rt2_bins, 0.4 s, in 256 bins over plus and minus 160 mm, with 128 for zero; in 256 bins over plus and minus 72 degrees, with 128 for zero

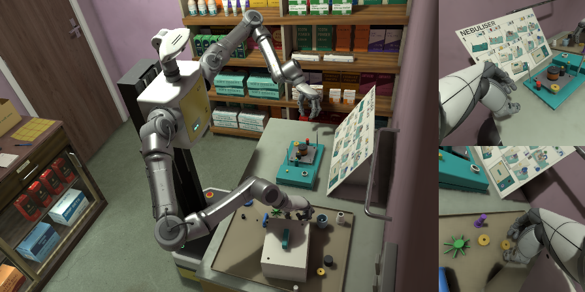R 606 -256 42, 6 -8 -100, 79 62 0, 36, tips 14 25 134, 26 77 136, 7 77 135, -11 44 71. L 524 297 109, -1 -37 -93, -95 29 -11, 32, tips 15 -27 134, 26 -74 136, 7 -75 135, -11 -43 71. Base. Camera 832 -1061 1168, -39 65 -65, 91 37 -18

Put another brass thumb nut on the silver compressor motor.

0 129 128 118 128 127 127 171 128 129 128 128 126 128 128 126 128 128 128 128 128 128 128 128 128 128 179 128 128 128 128 128 128 128 128 128 128 128 128 128 128 128
